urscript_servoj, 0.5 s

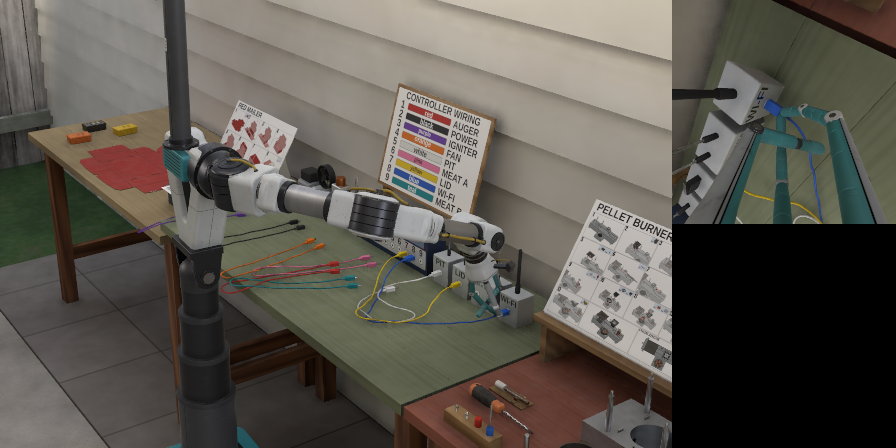R joints 98 67 -121 78 -84 43 6, 639 -460 46, 41 3 -91, -91 -6 -41, 31, tips 0 54 154, 6 -3 197, -5 -3 197. Torso joints 414. Base. Camera -908 -2318 1330, 46 80 -40, 87 -50 0
servoj([1.7190, 1.1664, -2.1174, 1.3576, -1.4715, 0.7542, 0.1131])
rq_move(210)
set_thumb([0.000, 0.054, 0.154])
set_index([0.006, -0.003, 0.197])
set_middle([-0.005, -0.003, 0.197])
set_torso([0.414])
set_base([0.000, 0.000, 0.0000])

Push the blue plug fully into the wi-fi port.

servoj([1.7191, 1.1726, -2.1138, 1.3673, -1.4831, 0.7376, 0.1202])
rq_move(202)
set_thumb([0.000, 0.053, 0.155])
set_index([-0.009, 0.005, 0.195])
set_middle([0.007, 0.004, 0.194])
set_base([0.000, 0.000, 0.0001])
